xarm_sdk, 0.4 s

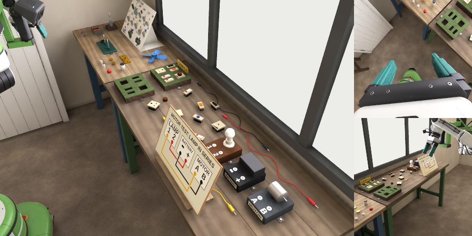R 436 364 475, 13 43 -89, 92 -38 -5, 94. Base. Camera 756 -1101 1060, 17 75 -64, 97 -25 -3
arm.set_servo_cartesian([436.2, 363.6, 474.7, -176.7, -26.7, 66.2])
arm.set_gripper_position(850)
base.move(0.0, 0.0, 0.0)

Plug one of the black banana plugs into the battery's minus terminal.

arm.set_servo_cartesian([436.9, 362.6, 474.4, -176.7, -26.7, 66.2])
base.move(25.7, -13.5, 0.7)
